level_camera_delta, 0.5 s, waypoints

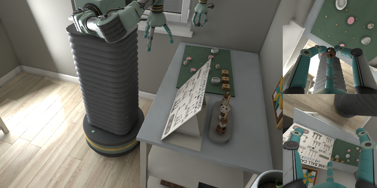R 67 486 982, 0 100 0, 42 0 91, 142, tips 0 -82 147, 71 41 147, -71 41 147. L 417 614 1519, 0 100 0, 76 0 -65, 25, tips 0 22 146, 15 -9 146, -19 -11 146. Base. Camera 857, 0 65 76, 100 0 0

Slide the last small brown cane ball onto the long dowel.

R500500499500500500500 L500500499500500500485t500490496i489507494m511507495 B540461418
